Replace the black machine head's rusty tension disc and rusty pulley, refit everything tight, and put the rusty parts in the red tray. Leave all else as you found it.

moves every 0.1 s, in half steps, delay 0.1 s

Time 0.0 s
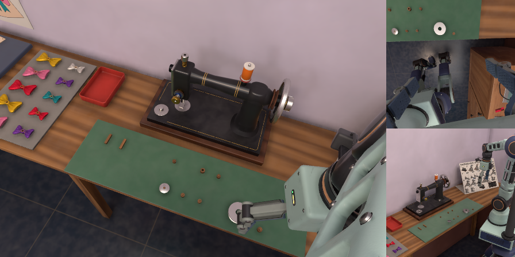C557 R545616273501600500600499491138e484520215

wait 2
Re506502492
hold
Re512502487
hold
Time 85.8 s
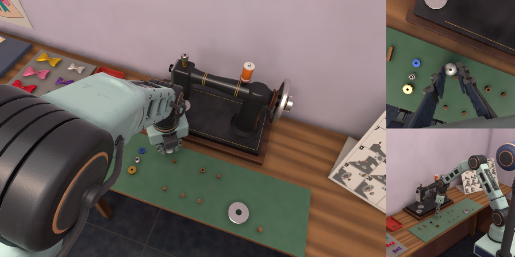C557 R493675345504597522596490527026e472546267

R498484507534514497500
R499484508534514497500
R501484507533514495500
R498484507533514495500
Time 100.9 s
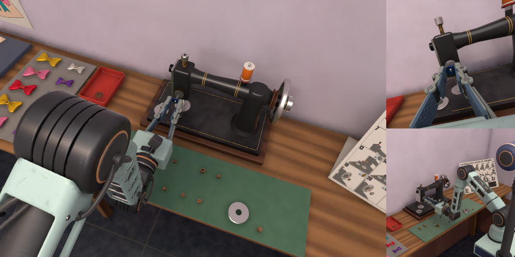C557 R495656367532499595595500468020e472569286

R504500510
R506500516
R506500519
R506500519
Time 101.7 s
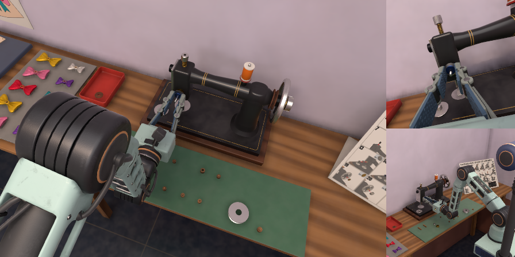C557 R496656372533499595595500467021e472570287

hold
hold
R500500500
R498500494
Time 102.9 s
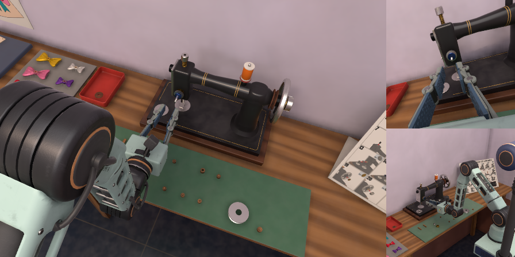C557 R490658360529521593595501470029e469557279

R481516482465496512503
R480514480465496512496
R480516480465496515495
R480514480465496515500
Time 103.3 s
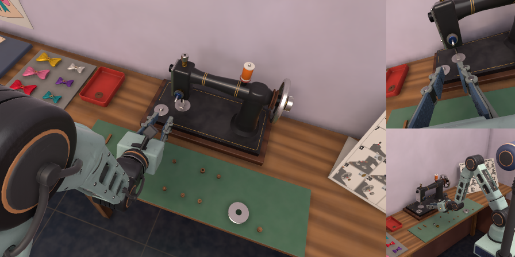C557 R486662355523547585596503472027e464545270

R481514482465496512500
R480516483465496512500
R480516483464498513500
R481514482464500510500
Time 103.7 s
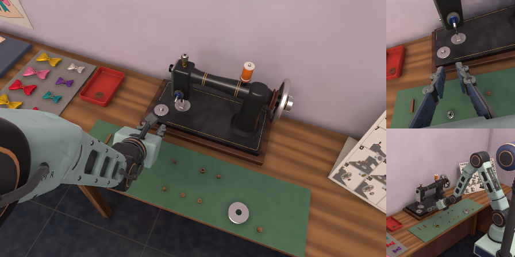C557 R481665351516570570596505473026e461539263

R480514480465500509503
R479516479463500509500
R482514479463500509500
R480514480464502507496
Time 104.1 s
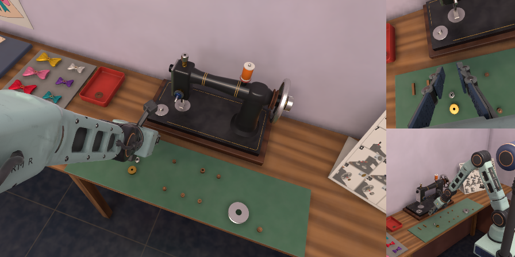C557 R477668347510587549596504472029e458537262

R480514480464502507495
R480514480464502507500
R482516479464502507500
R480518480465500509500
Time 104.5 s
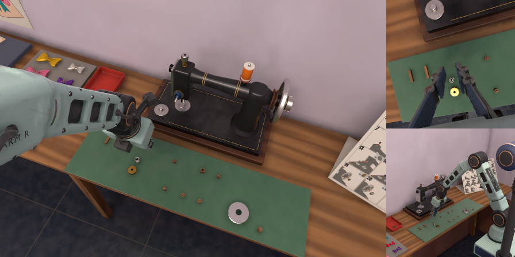C557 R473671343506597524595502469024e455540267

R483518483467500508500
R487518485473502505500
R489518488480502504500
R493516492487500503500
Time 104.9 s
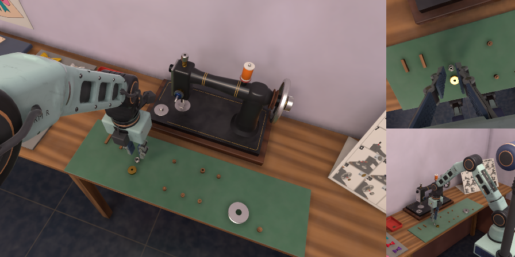C557 R470675339501600503595500468024e456546274

R497512497
R499506498
R499502498500500500500
hold
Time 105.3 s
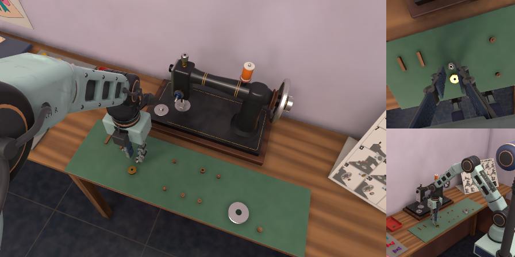C557 R469677339500600500595500468024e456547275

hold
R503506500
R503512500
R501516502
R500520500
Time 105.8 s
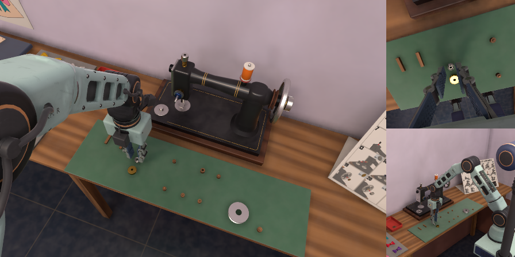C557 R470679339500600500595500468024e457549276

R500522500
R502520499
R500514500
R500508500
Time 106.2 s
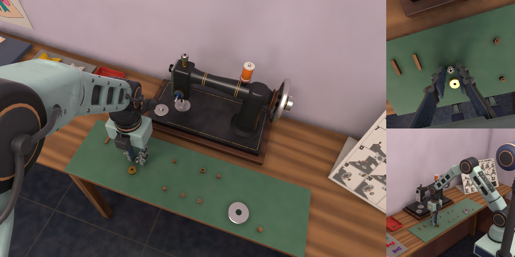C557 R470683339500600500595500468024e457551278

hold
hold
R500500500500500500476
hold
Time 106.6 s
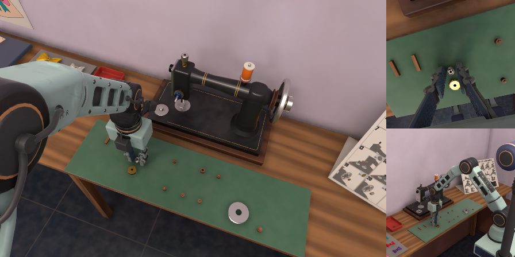C557 R470684339500600500595500468023e457551278

hold
hold
hold
hold
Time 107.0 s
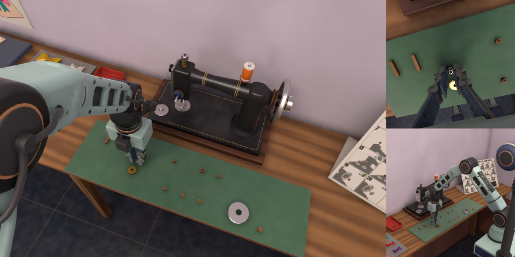C557 R470684339500600500595500468013e457551278

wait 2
R500494500
R501486502
R504480502504500499500
R507476505511500498500
R509472508519500494500
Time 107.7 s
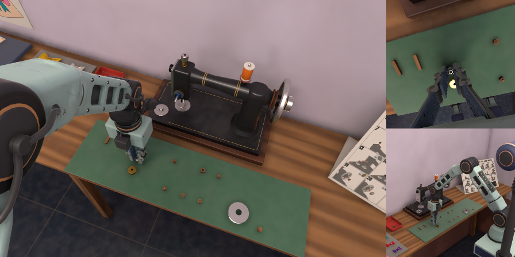C557 R470680339501600503595500468013e457548275

R512472511526500493500
R515478514530498492500
R517482517535498491500
R517482517536500490500
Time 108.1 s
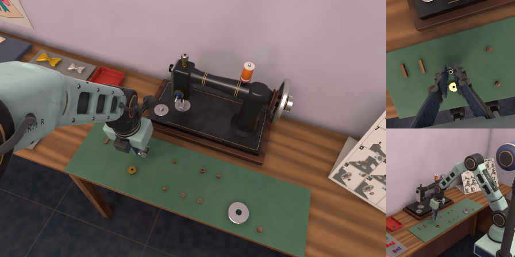C557 R473675342506597523595501469013e456541268

R519482515536500490500
R519482515535500491500
R520482517535500491500
R519482515536500490500
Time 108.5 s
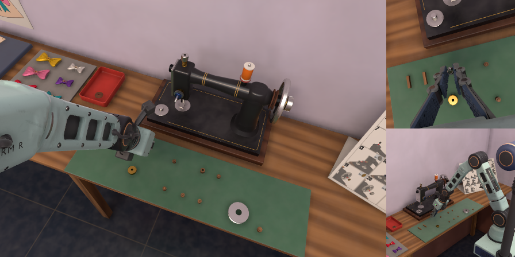C557 R477671346513587548595503470013e455538264

R519482515536500490500
R517482517536500490500
R520482517536500490500
R519482515535500488500
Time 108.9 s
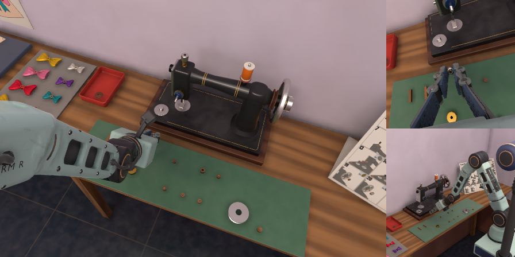C557 R481667349519569570596503471013e456539266

R519480515536502487500
R519482515535504488500
R517482517535502488500
R519482515536502487500
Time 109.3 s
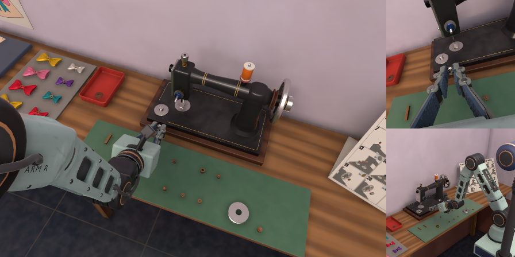C557 R485663352525546585595502470013e459546273

R519482515536502487500
R517480517536502487500
R517482517534504487500
R515484514530504489500
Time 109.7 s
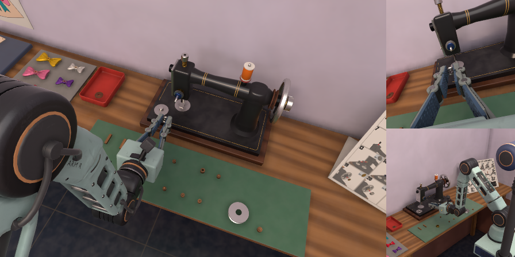C557 R489659356530520593595501469013e463559283

R513486512526502490500
R509490508520500493500
R505494503512500495500
R504498502506500498500
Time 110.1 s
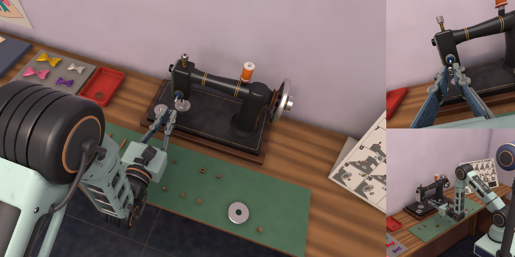C557 R491656358532502595595500468013e465567288

hold
hold
hold
R502500506
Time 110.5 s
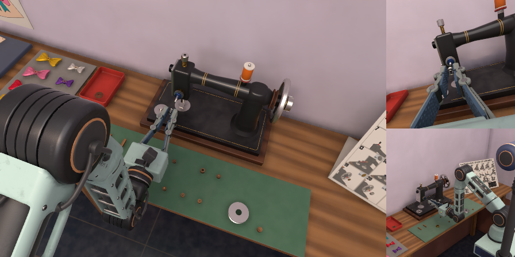C557 R492656358532500595595500468013e466568288

R503500513
R506500519
R506500522
R507500523
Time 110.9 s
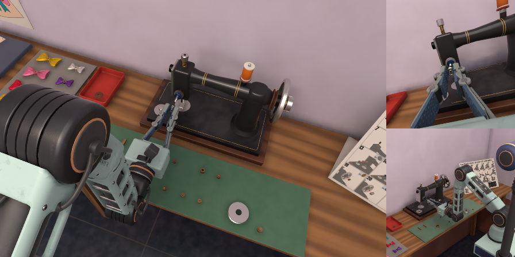C557 R493656362532500595595500468013e465568288

R507500523
R506500519
R503500513
R502500506
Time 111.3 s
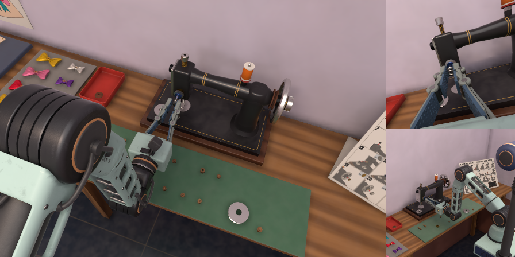C557 R494656366532500595595500468013e465569288

R501500504500502500500
hold
hold
hold
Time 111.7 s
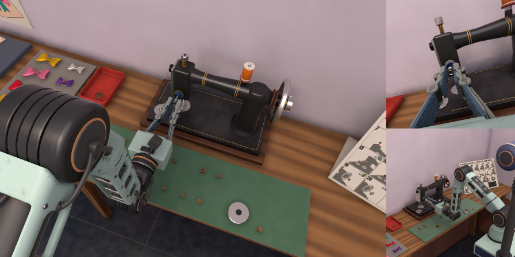C557 R494656366533500595595500467013e465569288

R502500506
R504500510
R506500513
R505500514
R506500516
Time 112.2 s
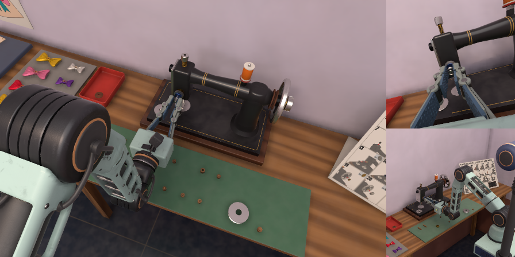C557 R495656368532500595595500468013e465569289

R507500520
R507502520
R501502504500500500514
R501502502498500501510
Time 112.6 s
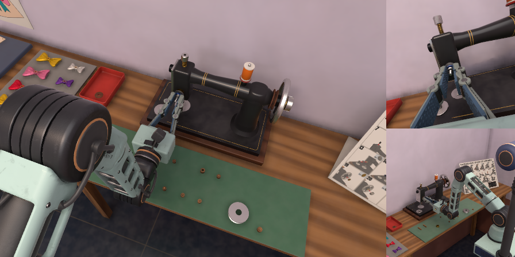C557 R496656371532500595595500468013e465570289

hold
hold
R499498498
R496498493
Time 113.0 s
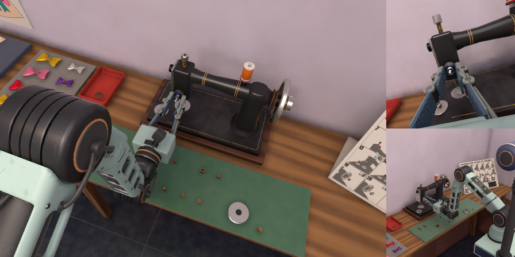C557 R496656371532500595595500468024e465569289

R493500482
R489502472498500501500
R485504465493500504504
R483506462486498505500
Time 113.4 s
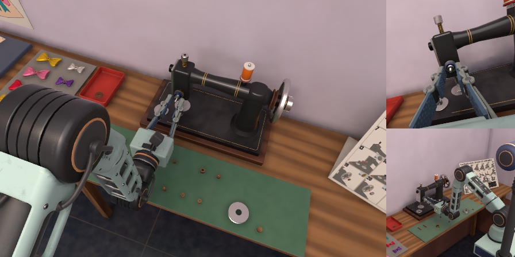C557 R494656366532502595595500468024e465567287

R481510463480498507500
R480514467473498508500
R478514474470498511500
R479514476468498512500
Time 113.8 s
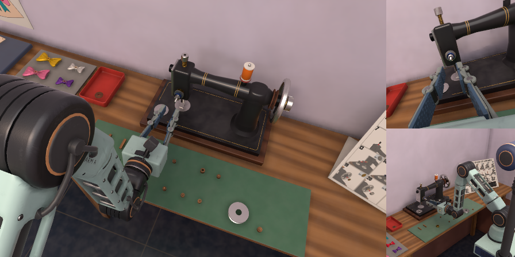C557 R490658359530520593595500469028e462556281

R479514476465498512500
R478514474465498512500
R478514474465500512504
R480516475465500512500
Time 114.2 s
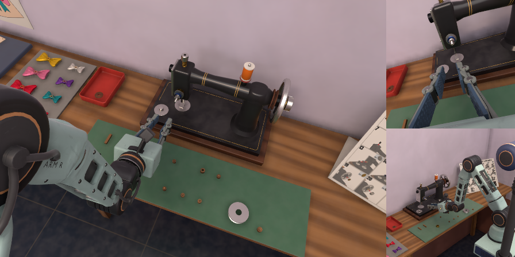C557 R485662353526545585595501470028e457544271

R479514476465498512500
R478514474465498512500
R479514473465500512500
R480514475465500512500
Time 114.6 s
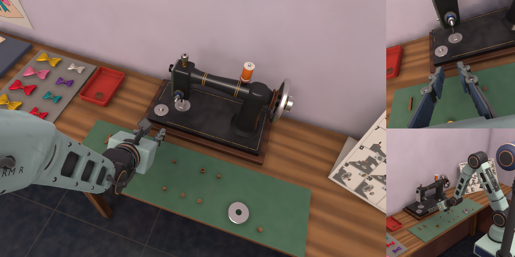C557 R480665348521568570595502470032e454537263

R478514474464500510500
R478514474464500510500
R478514474464500510500
R479516473464500510500
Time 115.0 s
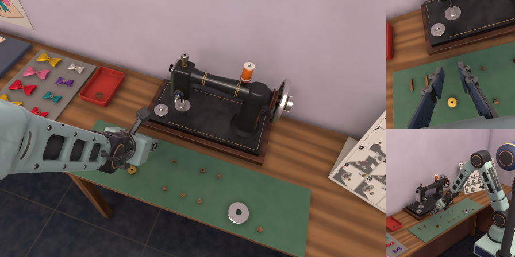C557 R476668342515586550595501469032e451535260

R478516474465500512505
R479514473467500510500
R479514473465500509500
R478516474465500509500
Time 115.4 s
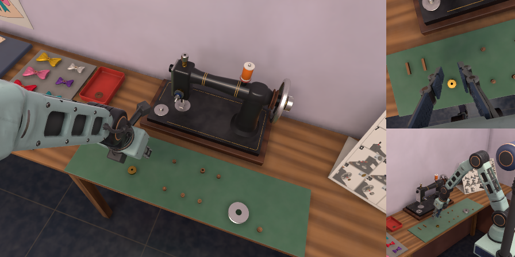C557 R471671336507596525595501469037e451537264

R480518477468500509500
R486516481475500508500
R490516485481500506500
R492516491489502502503
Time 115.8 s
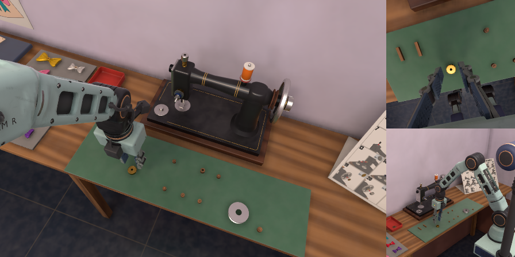C557 R467674331501600504595500468037e452542270

R496512495496500501500
R499506498498500501495
hold
hold
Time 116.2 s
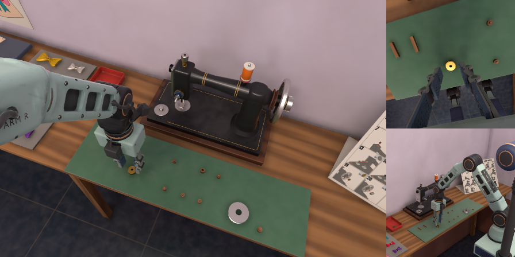C557 R467677330500600500595500468036e452543272

R500500500
hold
hold
R500504500
R500510500
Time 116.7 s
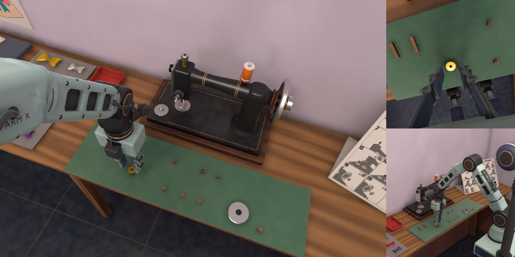C557 R467677331500600500595500468034e452543272

R500516500
R500520500
R500520500
R500518500
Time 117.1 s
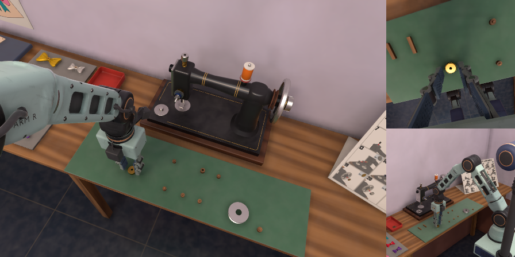C557 R467681331500600500595500468034e452545274

R500514500
R500510500
hold
hold
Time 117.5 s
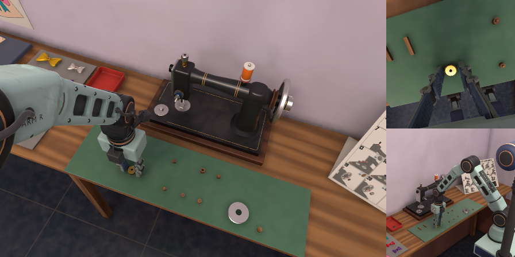C557 R467683330500600500595500468034e453546275

R500500500500500500466
hold
hold
hold
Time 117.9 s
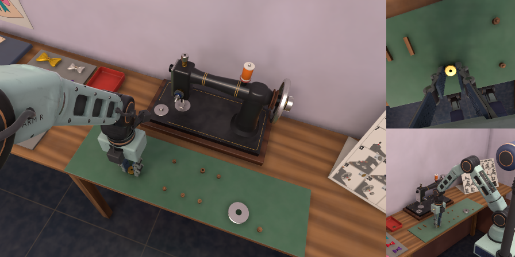C557 R467683330500600500595500468024e453546275

hold
hold
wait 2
R500492500
R501484502502498499500
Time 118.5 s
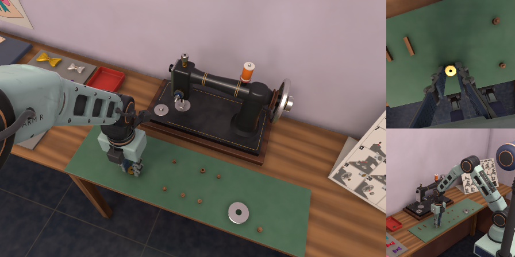C557 R467683331500600500595500468024e453546275

R504480502506496498500
R505478503509496495500
R509474508515494493500
R512474514522490492500
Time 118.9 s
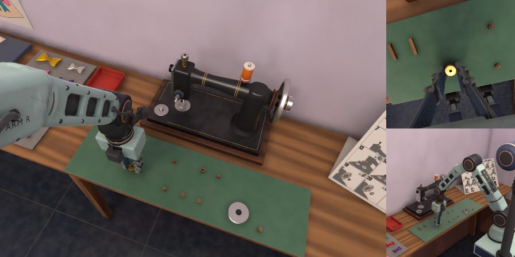C557 R468678332504600507596499471024e451542270

R514478517526488490500
R519482518529488488500
R519484518531488487500
R517486517531486487500
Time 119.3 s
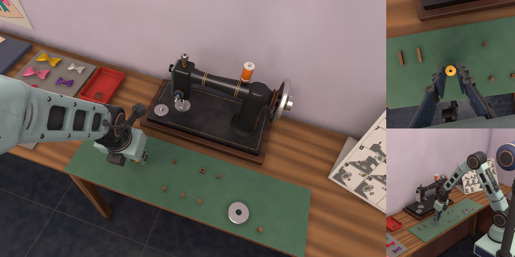C557 R472673336511595529598495480024e450537264

R519484518531486487500
R519484518532488488500
R517484517532488488500
R517484517532486485500
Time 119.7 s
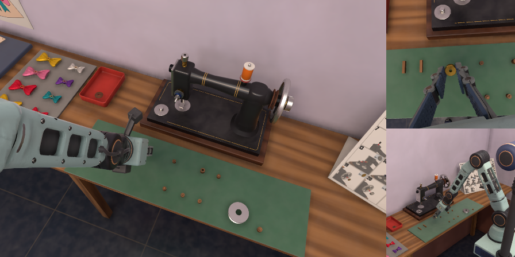C557 R475670339515584552599489488024e451535261

R519484518531488484500
R519484518529490485500
R517484520530492482500
R519484518530494479500
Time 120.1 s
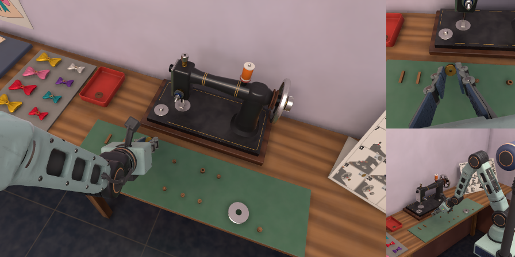C557 R479666343520567571598479493024e451537265

R519484518530496477500
R520484517529498475500
R519484515529498475500
R517482517530498477500
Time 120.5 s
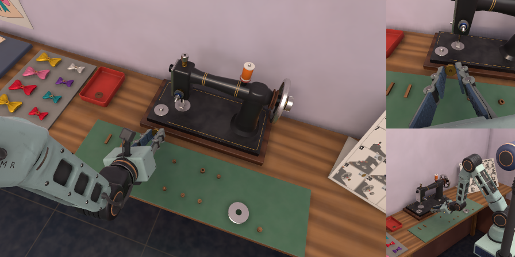C557 R483663347528546584593463490024e449545274

R519482518530498477500
R519482518528498478500
R519484518528498478500
R517484517527498476500
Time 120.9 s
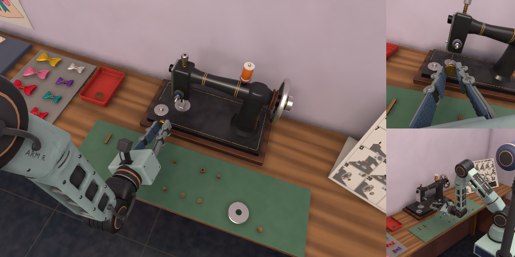C557 R487659351532522592585451482024e450557285

R515486514526498478500
R511488512522498483500
R509490508516500488500
R507494505509500492500
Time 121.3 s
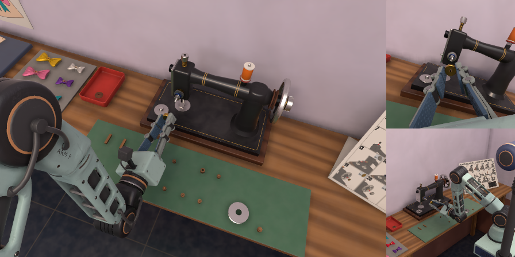C557 R490656353532502595578443475024e451568291

R501498502505500496500
hold
hold
hold
R504500507
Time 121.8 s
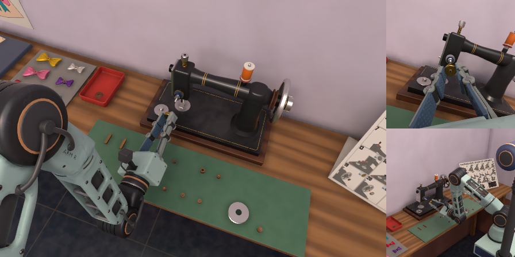C557 R490656354532500595577443473024e451570292

R506498516
R508498525
R509500532
R510500536
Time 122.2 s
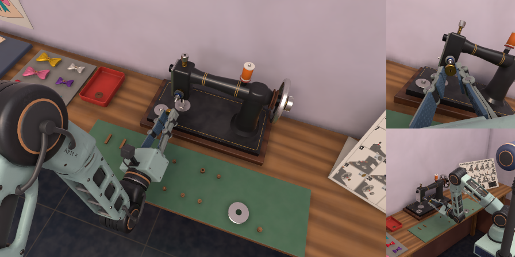C557 R492656358532500595577443473024e452570292

R510500536
R509500529
R506500522
R505500514
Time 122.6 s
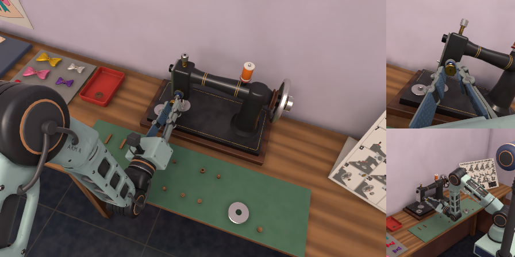C557 R494656365532500595577442473024e452570293

R502498511
R502498509500498500500
R501498507502498506500
R501498507512500532500
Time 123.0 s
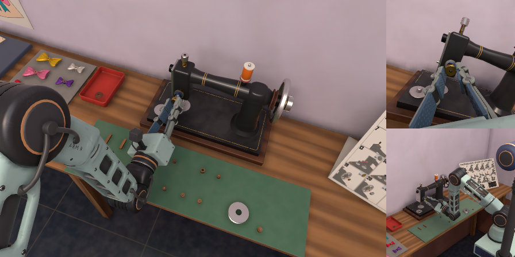C557 R494656367532500595578443474024e453570292

R501498507521500561500
R501498507525500574500
R501498507525500571500
R501498507515498545500
